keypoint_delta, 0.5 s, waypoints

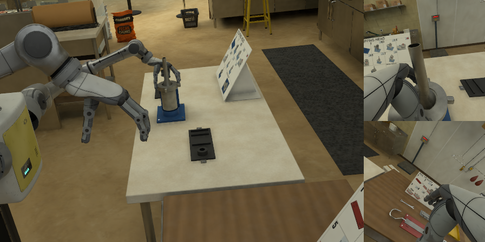R -181 404 773, 0 100 0, 100 0 1, 104, tips 9 -10 133, 25 112 135, 7 113 135, -11 113 131. L -141 744 1883, 14 90 -41, -95 1 -31, 91, tips 9 6 133, 25 -101 135, 6 -101 135, -11 -47 60. Base. Camera 1794, -4 45 89, 100 10 0

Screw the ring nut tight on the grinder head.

R501500500499500501499500501t500500500 L501496502488499499505499498t500504500i500494500m500493500r500500501 B500500500
